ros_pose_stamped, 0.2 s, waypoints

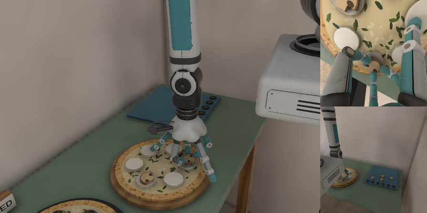R 352 78 43, 0 -1 -100, -27 -96 1, 30, tips 0 -23 133, 106 -34 135, 14 19 133, -14 18 133, -111 -36 131. Base. Camera 107 694 574, 41 -78 -47, -89 -45 -5
pose: {position: {x: 0.3522, y: 0.0784, z: 0.0434}, orientation: {x: 0.990, y: -0.138, z: -0.001, w: 0.004}}
gripper: {position: 0.0300}
thumb: {thumb_x: 0.0000, thumb_y: -0.0231, thumb_z: 0.1328}
index: {index_x: 0.1060, index_y: -0.0342, index_z: 0.1353}
middle: {middle_x: 0.0140, middle_y: 0.0187, middle_z: 0.1327}
ring: {ring_x: -0.0135, ring_y: 0.0181, ring_z: 0.1331}
little: {little_x: -0.1106, little_y: -0.0362, little_z: 0.1313}
base: {forward: 0.0000, left: 0.0000, turn_left: 0.000}

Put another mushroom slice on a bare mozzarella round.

pose: {position: {x: 0.3532, y: 0.0794, z: 0.0373}, orientation: {x: 0.990, y: -0.138, z: -0.001, w: 0.001}}
gripper: {position: 0.0277}
thumb: {thumb_x: 0.0000, thumb_y: -0.0219, thumb_z: 0.1321}
index: {index_x: 0.1101, index_y: -0.0356, index_z: 0.1313}
middle: {middle_x: 0.0134, middle_y: 0.0180, middle_z: 0.1324}
ring: {ring_x: -0.0127, ring_y: 0.0170, ring_z: 0.1325}
little: {little_x: -0.1105, little_y: -0.0363, little_z: 0.1314}
